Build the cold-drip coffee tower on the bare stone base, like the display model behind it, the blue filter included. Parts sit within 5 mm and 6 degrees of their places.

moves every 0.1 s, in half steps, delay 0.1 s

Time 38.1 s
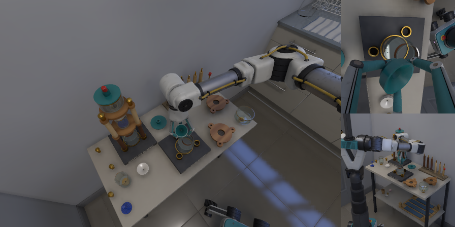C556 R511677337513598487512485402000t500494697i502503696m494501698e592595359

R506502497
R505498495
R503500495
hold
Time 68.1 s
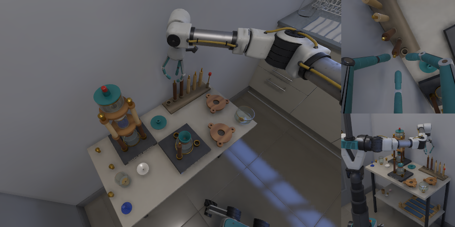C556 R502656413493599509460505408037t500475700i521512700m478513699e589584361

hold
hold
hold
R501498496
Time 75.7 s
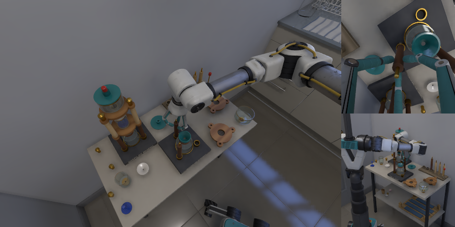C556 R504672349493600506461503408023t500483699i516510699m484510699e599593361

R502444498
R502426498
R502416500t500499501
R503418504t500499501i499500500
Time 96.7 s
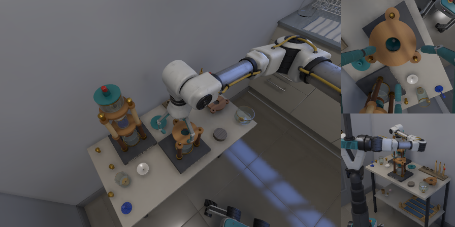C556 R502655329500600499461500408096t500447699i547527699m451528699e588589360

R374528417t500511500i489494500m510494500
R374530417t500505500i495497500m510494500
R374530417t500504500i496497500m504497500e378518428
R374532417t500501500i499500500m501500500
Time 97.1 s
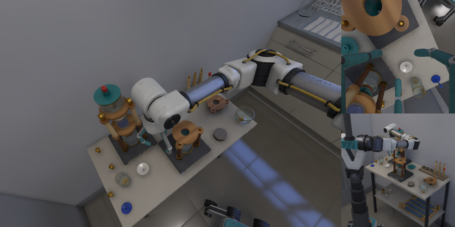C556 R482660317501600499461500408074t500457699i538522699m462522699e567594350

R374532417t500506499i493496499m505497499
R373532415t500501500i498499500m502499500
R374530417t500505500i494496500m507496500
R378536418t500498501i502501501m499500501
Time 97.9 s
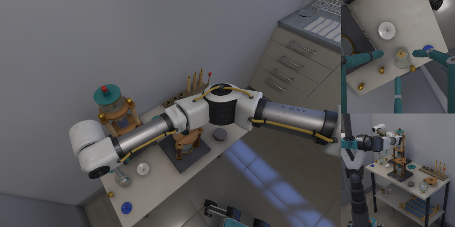C556 R445674294501600499461500408069t500459700i535520700m464521699e534597316

R477564484
R493538493
hold
R502506498
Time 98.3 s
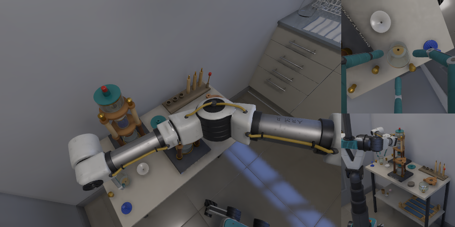C556 R442682292500600500461500408069t500459700i535520700m464521699e532600310

hold
hold
hold
R504506497
R506516497
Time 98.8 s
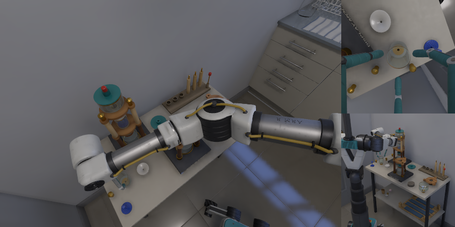C556 R442683292500600500461500408069t500459700i535520700m464521699e532601311

R506534497e498510490
R506546497502500500500t500503500i497499500m502499500
R504546497t500505500i496497500m504497500
R504538497t500505500i496497500
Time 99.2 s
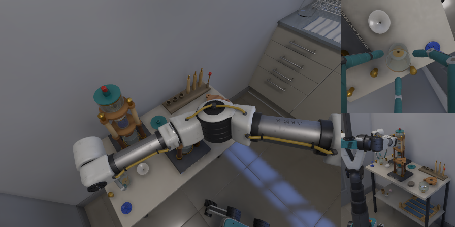C556 R442688292500600500461500408067t500461700i534520700m465520699e532603309

R502522498t500505500i496497500m504497500
Rt500506500i495498500m504498500
Rt500506500i495498500m504498500
Rt500506500i495498500m504498500
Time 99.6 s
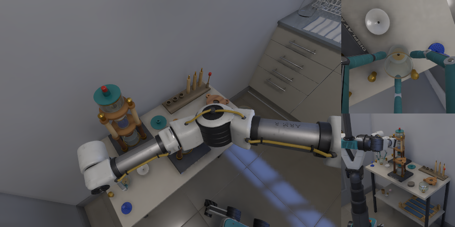C556 R443692292500600500461500408055t500468700i529517700m470517699e532604308

Rt500500499i500500499m504498500
Rt500505499i495496499m505497499
Rt500512497i486491496m514492496
Rt500519495i477486493m522488493
Rt500519495i476486493m523487493
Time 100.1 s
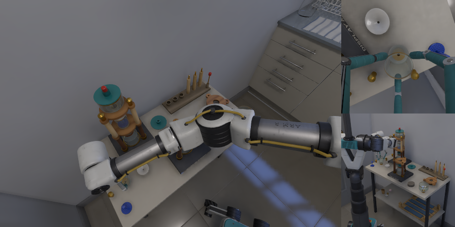C556 R442692292500600500461500408050t500470699i528516699m472516699e532604308

R502498498
R502496498
R504484497
R506468501
R522446512
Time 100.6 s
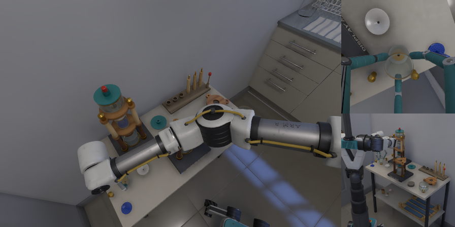C556 R443692292500600500461500408049t500471699i528516699m472516699e533604309

R545430527
R570416542
R589406553e570474618
R600402559e578468618
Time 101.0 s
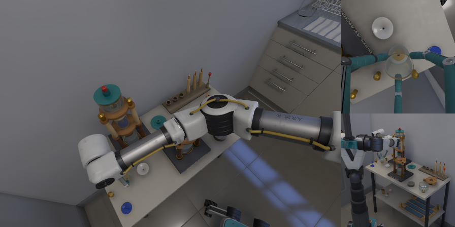C556 R449682296500600501461500408049t500471699i528516699m472516699e540601323

R605400563
R607402562
R607402562
R607402562
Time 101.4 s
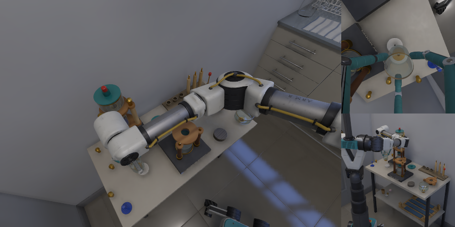C556 R465667306499600501461500408049t500471699i528516699m472516699e554596340

R607402564
R607402564
R607402562
R605402563
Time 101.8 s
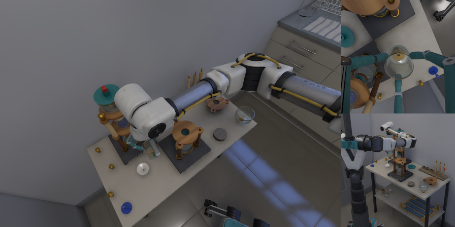C556 R482652316499600501461500408049t500471699i528516699m472516699e569590352

R605402563i475486493m523487493
R605404563e600450549
R604410561e603450545
R600432558
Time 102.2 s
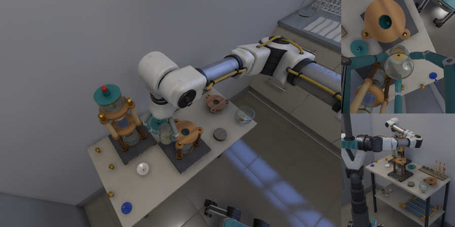C556 R498638326499600500461500408049t500471699i527517699m472516699e584583360

R586462550
R568510539
R547548524
R527564514
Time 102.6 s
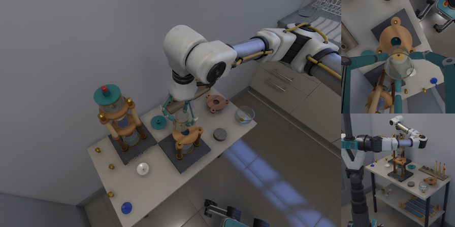C556 R511633334499600500461500408049t500471699i527517699m472516699e597580363

R513560504
R504538499
hold
hold
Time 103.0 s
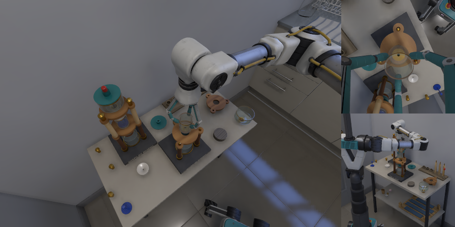C556 R514642336500600500461500408049t500471699i527517699m472516699e600583363

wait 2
R502496498
R502500498
R502506500498500500500
R502510500
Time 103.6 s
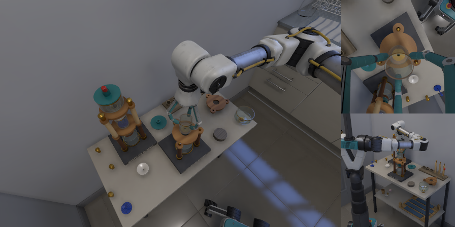C556 R514643336500600500461500408049t500471699i527517699m472516699e600583363

R502512502
R502510500498500502500
R502512498
R504512497t500517496i476486492m524488493
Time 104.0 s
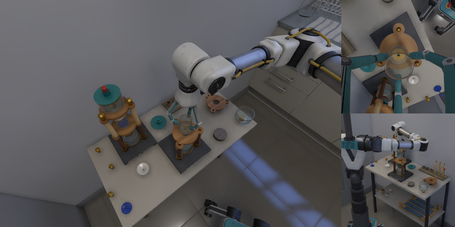C556 R514645336500600499461499408049t500471699i527517699m472516699e601584363

R502512498
R502512498
R502510498
R501512496
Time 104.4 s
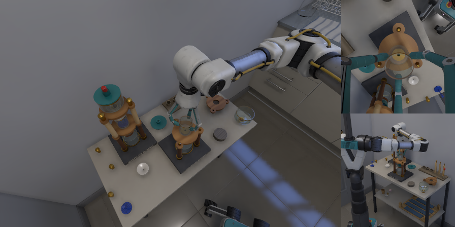C556 R514648336499600499461499408049t500471699i528516699m473516699e602585363

R501510496
R501510496
R502508498
R502504498
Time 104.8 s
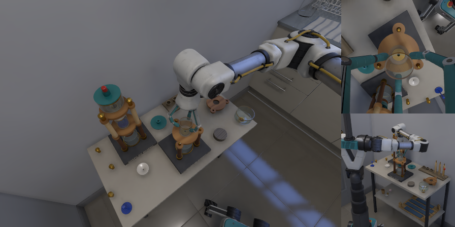C556 R514650336499600499461499408049t500471699i528516699m473516699e602586363

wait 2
Rt500512497i481490495m518490495
Rt500504499i494497499m506497499
Rt500499500i501500500m499500500
Rt500499500i501500500m499501500
R502498498t500498500i501501500m499501500
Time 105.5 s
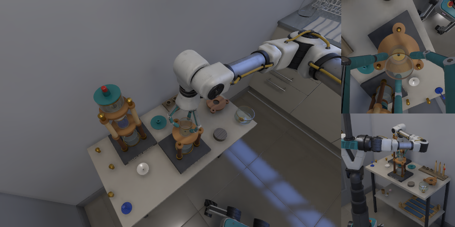C556 R514650336499600499461499408054t500469699i529518699m470518699e602586363

R502494498t500498500i502501500m499501500
R501480496t500493500i505503500m495502500
R501464496t500490500i508504500m492504500
R499438494i506503500
R497420492t500503501i497497500m503498500
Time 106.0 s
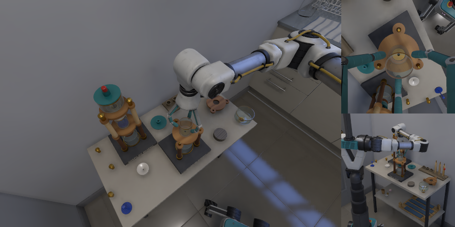C556 R514648336499600499461499408068t500461699i535521699m465521699e602585363

R482420481t500511501i490494500m510494500e471474499
R469440463t500512500i490494500m510494500e452480494
R446476438t500512500i489494500m510494500
R428512417t500506500i490494500m510494500
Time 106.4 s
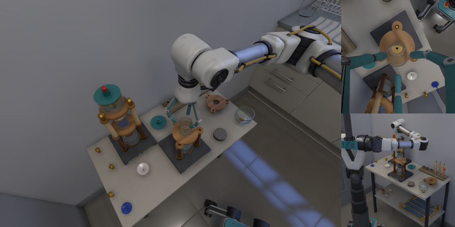C556 R511637333499600499461499408049t500471699i527515700m473516699e595581363

R414540402t500505500i496498500m504498500
R406552395t500504500i496498500m504498500
R404558391t500504499i496498499m503498499
R404560391500500500500t500509498i489493497m511494497
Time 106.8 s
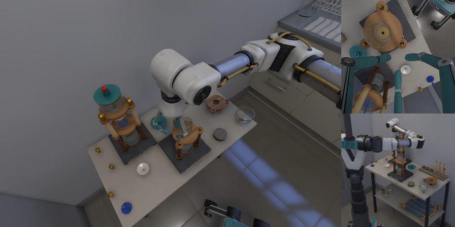C556 R498643319500600499461499408032t500478700i520511700m480512699e577587357

R406560391t500501500i499499500m501499500
R406560391t500506499i494496498m506496498
R406560391t500496501i505503502m496502502
R403560389502500502500e401528414
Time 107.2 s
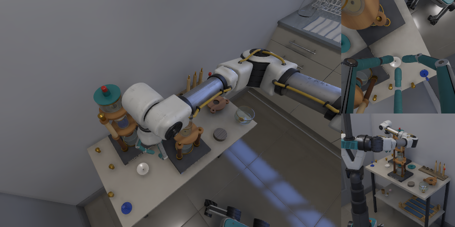C556 R482652303500600499461499408018t500484698i513507698m486508698e560593345

R404560391e405522409
R404562391
R406560391
R406562391
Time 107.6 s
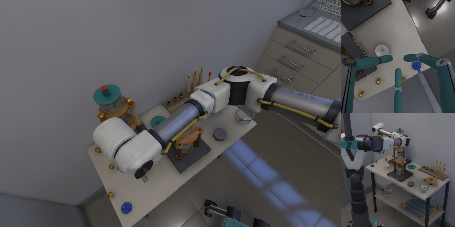C556 R467662286500600500461500408027t500480699i518510700m483510700e544596330

R408570394
R416580403
R431596421
R449606442
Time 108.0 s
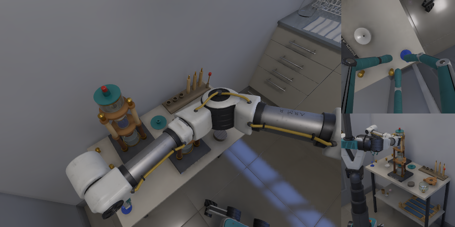C556 R452674271501600500461500408028t500480699i518510700m483510700e533601311

R471596464
R486574480
R494542491500500502500
hold
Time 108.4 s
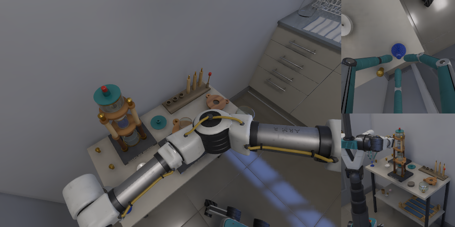C556 R447688265500600500461500408028t500480699i518510700m483510700e531606302

hold
hold
hold
R504504497
R506514497
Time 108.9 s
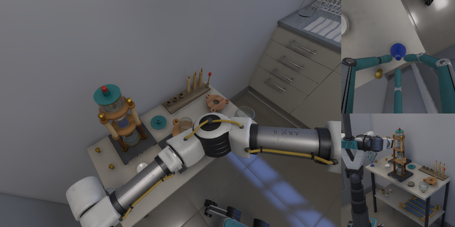C556 R446690265500600500461500408028t500480699i518510700m483510700e531606302

R506530497
R506540499t500502500i497499500m503499500
R504540497t500508500i495498500m505498500
R504534497t500510500i495497500
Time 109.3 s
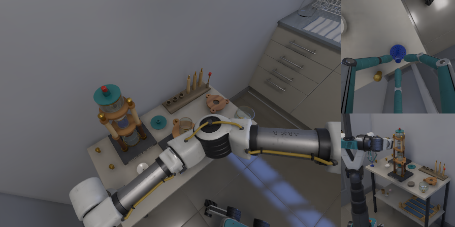C556 R447695265500600500461500408025t500481699i516509700m484509700e531609301

R502520498t500504500i495497500m504497500
Rt500503500i495497500m504497500
Rt500503499i496497498m504497498
Rt500508497i491495496m509495496
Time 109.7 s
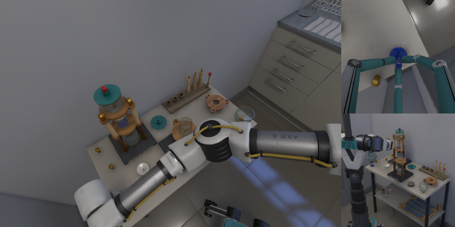C556 R447698265500600500461500408012t500488699i511506700m489506700e532610300

Rt500511496i487492494m514492494
Ri487493495m513493495
Rt500509497
hold
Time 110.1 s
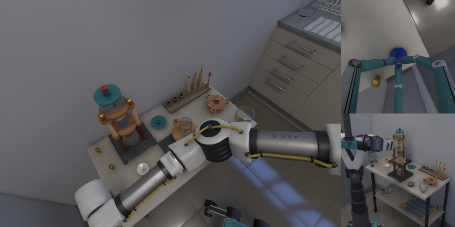C556 R447699265500600500461500408009t500490698i510506699m490506699e532610300

hold
R502482498e492486503
R504466501
R519442517
R537424536
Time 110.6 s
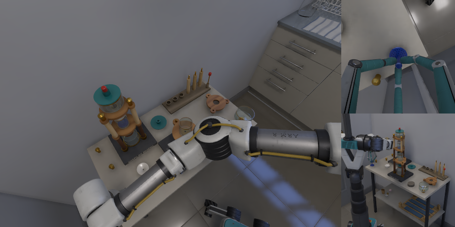C556 R448695265500600500461500408009t500490698i510506699m490506699e532608302

R558410555
R573400570
R581396579
R586392582
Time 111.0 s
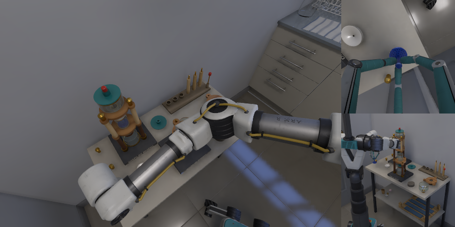C556 R458681275499600500461499408009t500490698i510506699m490506699e539604320

R586394582e564454607
R586394582e566454598
R586396584e571452593
R586398584e574454586
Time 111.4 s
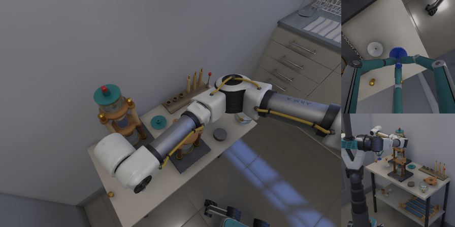C556 R471664288499600500461499408009t500490698i510506699m490506699e550598336

R586400586
R587402588
R587404590
R587404592
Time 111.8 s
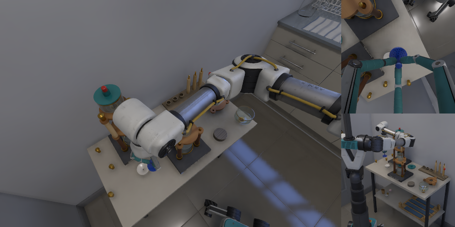C556 R484649303499600500461499408009t500490698i510506699m490506699e563591349

R587406592
R588408594i487494495e600446558
R586410596e605430554
R586412596e606426548
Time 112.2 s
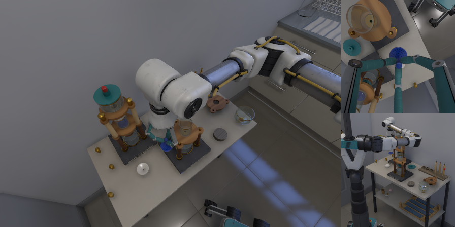C556 R498635318499600500461499408009t500491698i510506699m490506699e579582358

R583418591
R578430584
R563462568
R546496551
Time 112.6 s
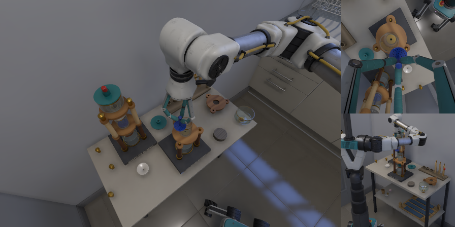C556 R510624332499600500461499408009t500491698i510506699m490506699e594574363

R527526528
R514536512
R506530501
R504516497502502500500
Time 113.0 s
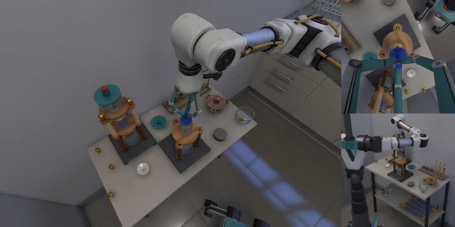C556 R514629336500600499461499408009t500491698i510506699m490506699e599575364

hold
hold
R500498498500500500500
hold
hold
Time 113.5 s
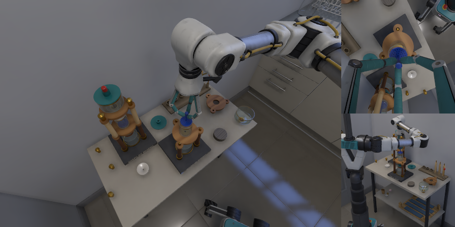C556 R514630336500600500460500408009t500491698i510506699m490506699e599576364

hold
R502502498
R502506498498500500500
R502510500
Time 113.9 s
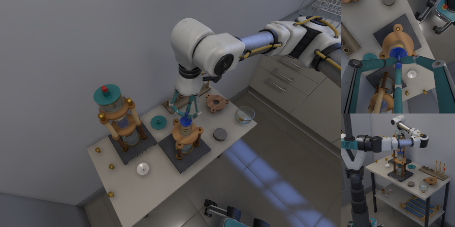C556 R514630336500600500460500408009t500491698i510506699m490506699e599576364

R502512500498500502500
R502512500498500502500
R502514498
R502514498
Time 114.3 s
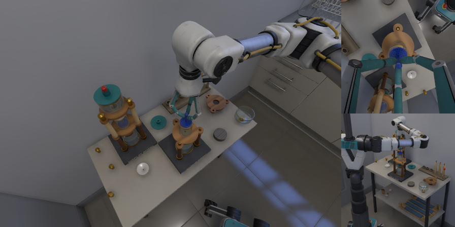C556 R514633336499600498460498408009t500491698i510506699m490506699e600577364

R502512498
R502512498
R502514498
R502516498
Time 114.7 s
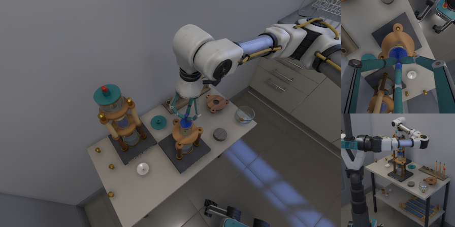C556 R514635336499600498460498408009t500491698i509506699m490506699e601578364

R500516498
R501516496
R501516496
R501518496
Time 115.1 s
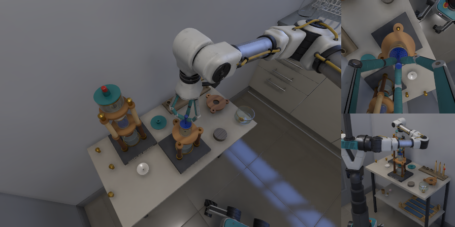C556 R514637336499600498460498408009t500491698i509506699m490506699e601578364

R502518498
R502518498
R502516498
R501516496
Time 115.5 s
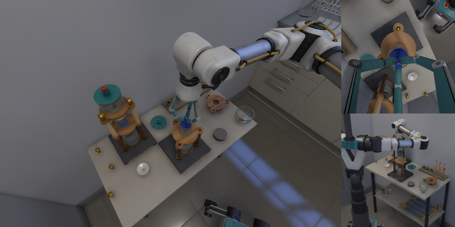C556 R514639336499600498460498408009t500491698i509506699m490506699e601579364

R501516496
R501518496
R501518496
R502518498
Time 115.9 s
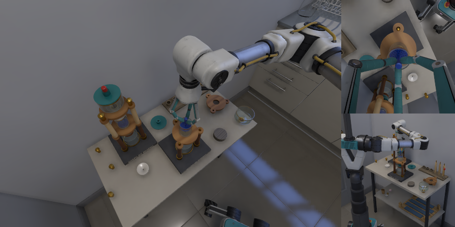C556 R514642336499600498460498408009t500491698i509506699m490506699e601580364

R502516498
R502516498i488494495m513494495
hold
R501510496
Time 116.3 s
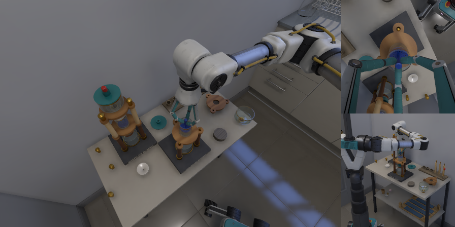C556 R514644336499600498460498408009t500491698i509506698m490506699e602581364

hold
hold
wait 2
Rt500505499i493497498m507497498
R502500498t500501500i499500500m501500500
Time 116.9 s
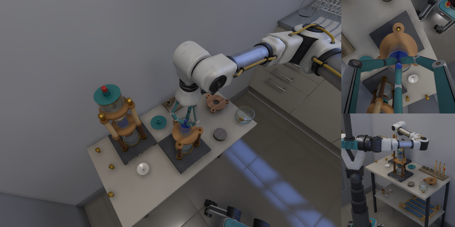C556 R514644336499600498460498408012t500489699i511507699m489507699e602581364

R502498498t500499500i501500500m499500500
Rt500498500i501501500m499501500
R502494498t500498500i502501500m498501500
R501490496t500498500
R501484496
R501482496t500497500i501501500
R502482498t500497500i502501500m499501500
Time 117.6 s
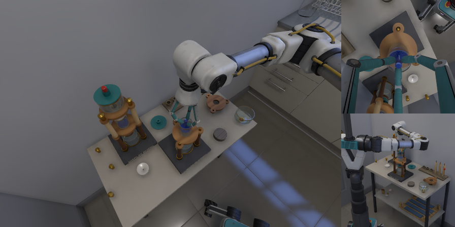C556 R514643336499600498460498408016t500487699i512508699m487508699e601581364

R502482498
R502482498t500503501i497498501m503498501
R502480498t500503501i497498501
R501482496t500503500i497498500m504497500
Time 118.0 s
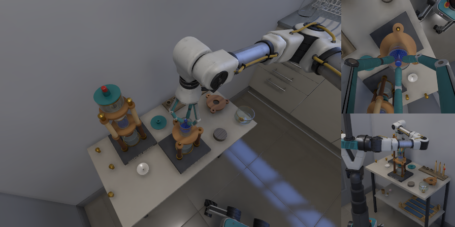C556 R514641336499600498460498408016t500486699i513508700m488508700e601580364

Rt500505500i495497500m505497500
Rt500505500i495497500m505497500
Rm505497500
R502500498t500505500i495497500m505497500
